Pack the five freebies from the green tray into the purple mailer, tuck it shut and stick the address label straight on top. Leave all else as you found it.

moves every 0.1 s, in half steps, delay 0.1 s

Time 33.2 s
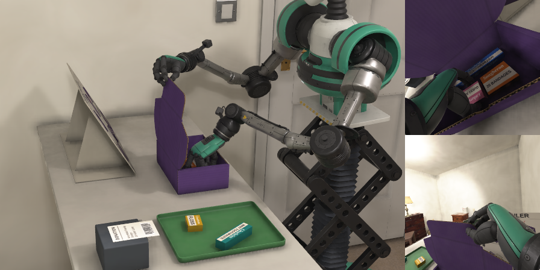C522 R477654742493544410425438476000t521541623i528555626m502547623r490541558l479541552e558683838 L506720717499600500595501531041t515483624i524427625m506426624r490457556l478458551e593675666

R504530500487500537500e544530480
R502536499488500539500t492521490i492480490r500501499l500501499
R500538500488500539500t491515493i498478490m503489494
R500542500488502536500t496517491i499482493m503490494
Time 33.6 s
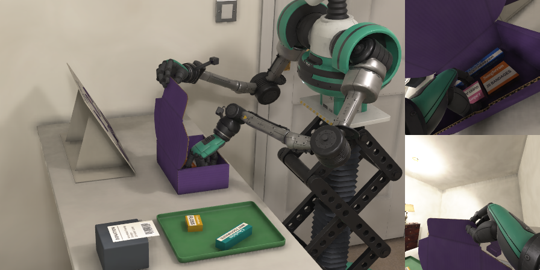C522 R479657742483532407445418482000t526546621i527558626m503547623r490542556l478542551e566690831 L507720717499600500595501531041t515482624i524426625m506426624r490457556l478458551e593675666

R500542496488502536500i493483493r499502499e542528424
R497544495489500534500e524516445
R493542495491500528500e507506468
R493536495495500519500e500502484
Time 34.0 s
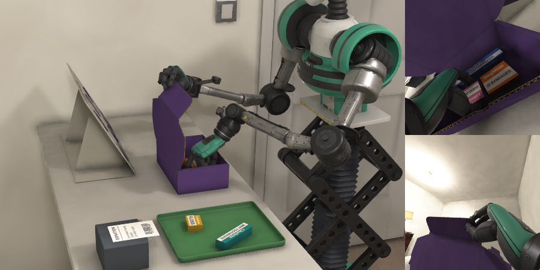C522 R480661742476519405467406490000t526549620i524560627m503553626r490543556l478542551e572694820 L507720717499600500595501531041t515482624i524426625m506426625r490457556l478458551e593675666

Re499500494
Rt494514493m502483491
hold
hold
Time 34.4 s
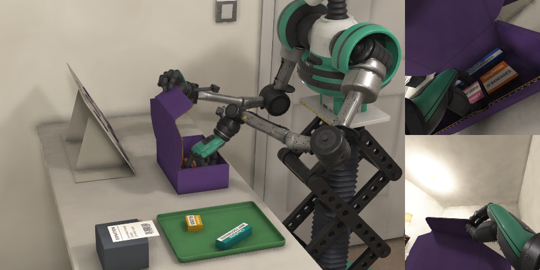C522 R479663742475516405472404491000t526548620i524559627m508555627r490543556l478542551e572694819 L507720717499600500595501531041t515482624i524426625m506426625r490457556l478458551e594675666

R498530497t495512494i498486495m497485492e503500505 L500506500t502488498
R501548497t497505498i499495499m497493497e509502504 L500502500t501496500i500502500m500502500
R500564496t499500500i500501500m499500500e512504498 L499496498t500501500i500499500m500499500
R498564497t501501499i499502500m503498499 L499486498t500501500i500499500m500499500
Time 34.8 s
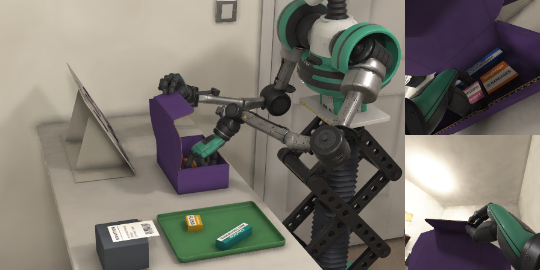C522 R480668743474516405472404491002t524544622i524559627m505562629r490543556l478542551e573694819 L507720717500600500595500531043t515483624i524425625m506425625r490457556l478458551e593675666

R499548494t501501499i500502500m501495498 L496460497t500502500i500498500m500498500
R499530494t501501499i499502500m500492497 L495430498t500502500i500498500m500498500
R502516495t501498499i499504499m499492495r500499501l500500501 L495406498t500505500i500494500m500495500r500501501l500500501
R503504498503498496500t497492501m498491494r500498504l500498504 L501398493t500506500i500493500m500493500r500502504l501502503
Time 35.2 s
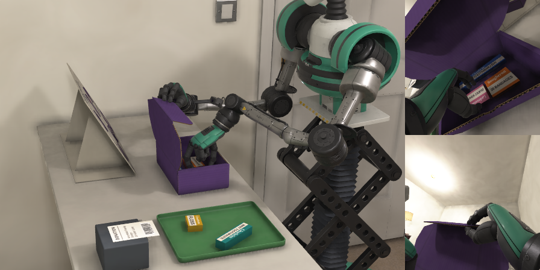C522 R480674743474516405472404491011t523541622i524563627m508571630r490543556l478542551e574695818 L506708717500600500595500531049t515486624i524422625m506422625r490457556l478458551e591672665

R507484501507498487500t494488502i500501498m498489493r500499503l500499503 L512414464499502498500i500494500m500494500l501503504
R509462504510498476500t491487502i500499499m498487493r500498506l501498505 L524442432499504498500r500502507l500501504e531466446
R508442509512500468500t494495502i501498500m499487494r500500504l500500503 L530472407500506500500l500501502
R503434514512500464500t497500501m499489495r500500504l500500503 L533490396500508500500l500500502
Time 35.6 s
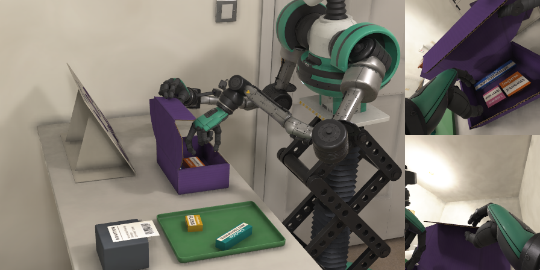C522 R481667743478524406459410486019t515529624i523564625m506562623r490541562l478540556e573693827 L510695705500600500596501529059t515490624i524416625m506416625r491460563l478460556e596666656

R502434529511500462500i500499500r500500502l500500502e445436634 L529502392502508499500m500499500r500500502l500500502
R501444543512500464500i500499500m500497500r500500502 L521504390502506499500r500500502l500500503
R493460550514500464500m501504504r500500502l501500501 L506508389500506500500l500500502
R482476549513500463500m501506504r500500502l501500501 L496514387500506500500
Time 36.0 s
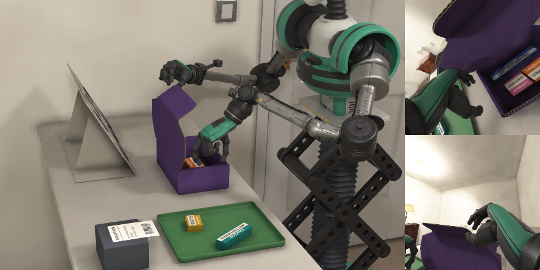C522 R481656751485537408438424479013t515531625i524563626m506556622r490541564l478540558e562676855 L513695683500600500597500524060t515491624i524416625m506416625r491460565l478461558e610658645

R462494542516500463500 L483518388500506500500l501500501
R448510534517502465500m500503501r500499501 L475520390500506500500
R437518531517502465500l500499501 L469520391500506500500
R437522531517502465500 L466520395498506501500
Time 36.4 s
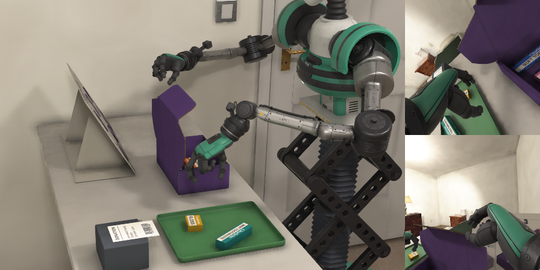C522 R472657758495549413421445474016t515531625i524562626m506562625r490540566l479540559e552655866 L508699661501600500598499520060t515491624i524416625m506416625r491460566l479461559e614654643

R440528527519502464500 L468528399498504501500
R442534523519504464500 L470536407499504503500e479500503
R445544517517502465500 L479546434501504502500
R450554510517502465500 L487550464
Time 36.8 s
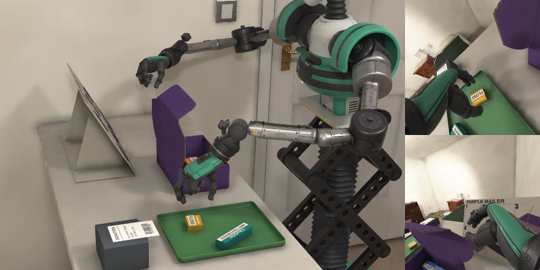C522 R461664764507558419409470470016t515531625i524562626m506562625r490540566l478539560e544649863 L502706642500600500599500516060t515491624i524416625m506416625r491460566l479461559e610655643

R455566505515500466500 L496536489
R458568503514500467500 L501516497
R468562500511500471500
R477544499509502479500
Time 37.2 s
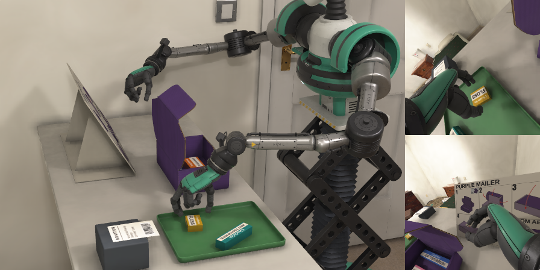C522 R453678765522561424405494468016t515531625i524562626m506562625r490540566l478539560e537652854 L501711641500600500599500516060t515491624i524416625m506416625r491460566l479461559e610656644

R488524500506502490500
R496508500503500496500
hold
hold
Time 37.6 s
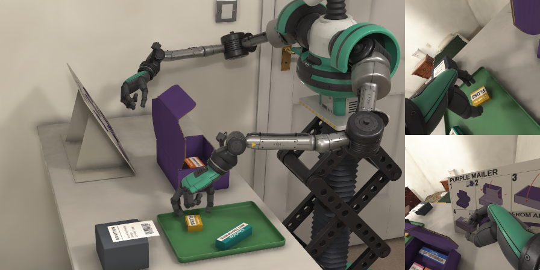C522 R452681765525561425405500469016t515531625i524562626m506562625r490540566l478539560e536652851 L501711641500600500599500516060t515491624i524416625m506416625r491460566l479461559e610656644

hold
L497520499t500494500i500506500m500505500
L499540498t500488500i500511500m500511500
L500546500t500488500i500512500m500512500
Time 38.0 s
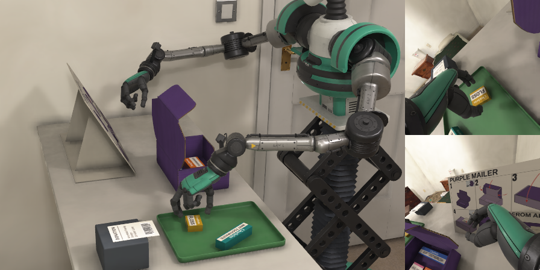C522 R452681765525561425405500469016t515531625i524562626m506562625r490540566l478539560e536652852 L501715641500600500599500516050t515486624i524421625m506420625r491460566l479461559e609657645

L500534500t500499500i500501500m500501500
L500520500t500494499i500503499m500502499r500500499l500500499
Lt501489498i499505499m500504499r500500497l500500497
Lt501485498i499508499m500508499
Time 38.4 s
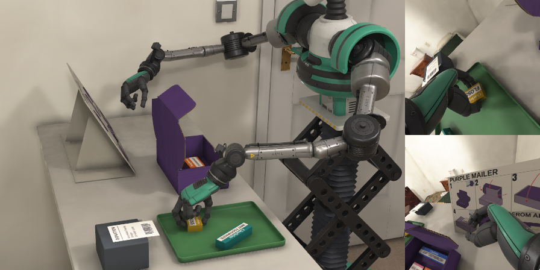C522 R452681765525561425405500469016t515531625i524562626m506562625r490540566l478539560e536652852 L501719641500600500599500516037t515478624i524427625m506426624r491460565l479460558e609659646

Lt501488498i499507499r500500497
Lt501488498i499508499m500506499r500500497l501500498
L502494499t501487497m500507498l501499498
L500468500r500500497l500499498
